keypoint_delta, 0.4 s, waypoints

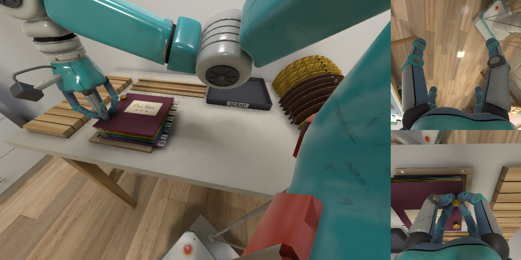R -226 204 258, 0 100 1, -54 -1 84, 13, tips 0 -12 123, 13 0 123, 0 14 123, -13 0 123. L -518 -99 -221, 0 100 0, 71 1 71, 126, tips 0 73 123, 73 0 123, 0 -73 123, -73 0 123. Base. Head -45 46. Camera 249, 0 72 70, 100 0 0

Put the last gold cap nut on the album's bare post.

R498499499476500510527501492t500508496i491501495m500489494r511501494 L500500500 B500500500 E501500
